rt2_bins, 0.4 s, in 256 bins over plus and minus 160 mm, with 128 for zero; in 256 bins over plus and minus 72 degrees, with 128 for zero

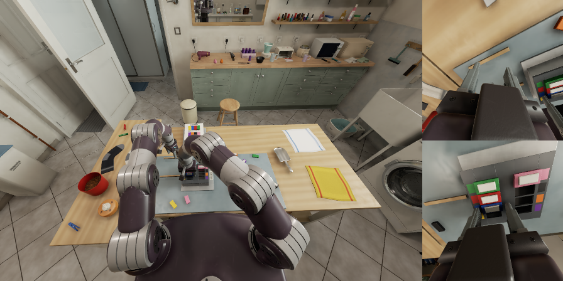R 419 116 83, 0 0 -100, 1 -100 0, 56. L 574 238 79, -1 1 -100, -62 -78 0, 56. Base. Camera 22 -1 858, 65 -2 -76, -3 -100 0

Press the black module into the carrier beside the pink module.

0 122 81 154 128 128 120 104 128 128 128 128 128 128 104 128 128 128
